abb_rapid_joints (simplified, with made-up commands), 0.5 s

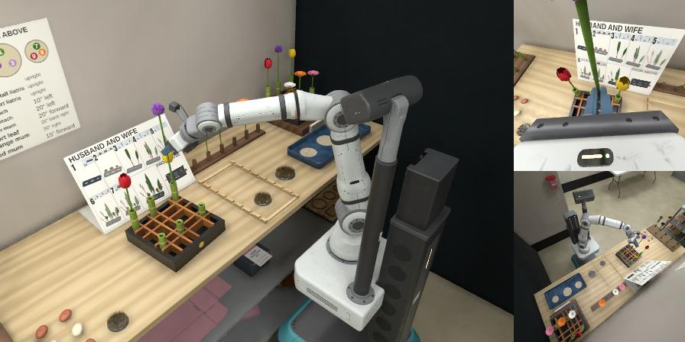R joints -45 7 90 -29 42 40, 543 377 324, 70 25 -67, 32 -95 0, 4. Torso joints 296. Base. Camera -425 988 1034, 56 -59 -58, -74 -67 -2
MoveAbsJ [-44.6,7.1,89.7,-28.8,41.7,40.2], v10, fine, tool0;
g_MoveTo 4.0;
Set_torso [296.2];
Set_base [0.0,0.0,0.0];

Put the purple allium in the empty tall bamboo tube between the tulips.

MoveAbsJ [-48.3,14.1,86.6,-39.2,40.7,54.4], v150, fine, tool0;
g_MoveTo 0.0;
Set_base [0.1,0.0,0.0];
